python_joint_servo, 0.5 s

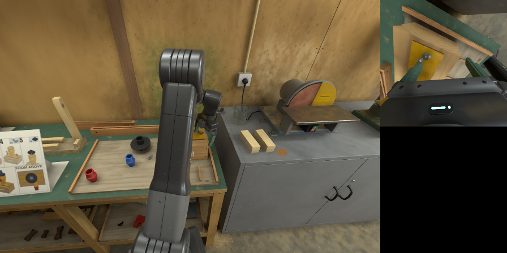R joints 28 45 72 9 66 -140, 537 -284 151, 3 15 -99, -95 -30 -7, 110. Torso joints 494. Base. Camera -85 -26 729, 76 -23 -61, -29 -96 0
arm.servo_j([0.480, 0.792, 1.256, 0.164, 1.143, -2.437])
arm.gripper.move(0.110)
torso.move(0.494)
base.move(0.000, 0.000, 0.000)

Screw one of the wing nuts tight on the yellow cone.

arm.servo_j([0.523, 0.845, 1.155, 0.161, 1.193, -2.470])
